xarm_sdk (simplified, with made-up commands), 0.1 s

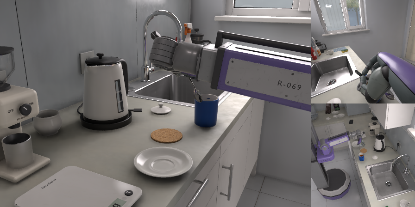R 571 -173 181, 46 -60 -66, -67 -72 19, 0, tips 17 38 104, 19 54 103, 7 33 75, -8 29 68, -17 31 60. Camera 209 697 407, 45 -83 -33, -88 -48 0
arm.set_servo_cartesian([570.9, -173.2, 180.7, 164.0, -46.6, -31.1])
arm.set_gripper_position(0)
arm.move_thumb(17.4, 38.4, 103.7)
arm.move_index(19.4, 54.5, 103.1)
arm.move_middle(6.7, 32.6, 74.8)
arm.move_ring(-7.7, 29.1, 67.8)
arm.move_little(-16.8, 30.6, 60.0)

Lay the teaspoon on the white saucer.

arm.set_servo_cartesian([575.2, -128.2, 156.1, 164.4, -38.7, -26.8])
arm.move_thumb(18.4, 40.7, 102.2)
arm.move_index(20.5, 51.6, 101.2)
arm.move_middle(6.6, 32.2, 75.4)
arm.move_ring(-7.9, 29.1, 66.2)
arm.move_little(-16.1, 30.9, 61.4)
